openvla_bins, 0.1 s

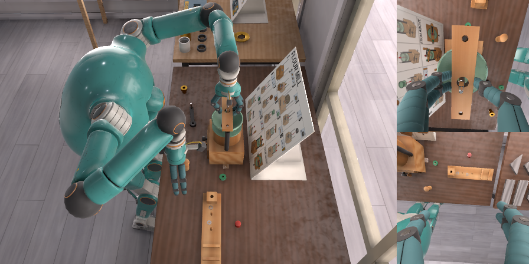R -58 114 1033, 4 61 79, 8 79 -61, 124, tips 0 -71 146, 12 70 146, -12 70 147. L 109 -82 1303, 4 62 78, -100 0 6, 34, tips 0 26 145, 12 -26 146, -12 -26 146. Base. Camera 1221, -3 -62 -79

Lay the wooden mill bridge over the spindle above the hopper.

128 128 128 128 128 128 252 128 128 128 128 128 128 128 128 128 128 131 131 128 128 128 39 128 128 128 128 128 128 128 128 128 128 128 128
